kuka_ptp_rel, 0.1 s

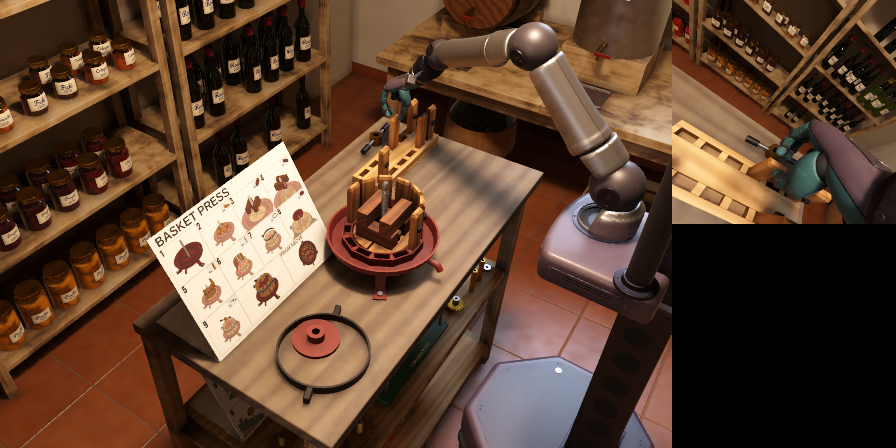R joints 0 44 -24 76 49 34 -48, 702 -120 140, 0 0 -100, 100 3 0, 20, tips 15 31 123, 23 66 125, 6 66 125, -10 40 65, -21 39 59. Torso joints 697. Base. Camera -141 1279 1119, 46 -61 -65, -80 -60 0

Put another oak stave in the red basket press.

PTP_REL {A1 0.40, A2 0.33, A3 0.67, A4 0.37, A5 0.41, A6 -0.78, A7 -0.75}
GRIP(18.5)
SET_thumb({thumb_x -1.0, thumb_y -6.8, thumb_z 1.1})
SET_index({index_x 0.4, index_y 3.6, index_z 0.4})
SET_middle({middle_x 0.0, middle_y 2.4, middle_z 1.4})
SET_ring({ring_x -0.1, ring_y -1.0, ring_z 2.6})
SET_little({little_x -0.9, little_y 0.0, little_z 2.3})
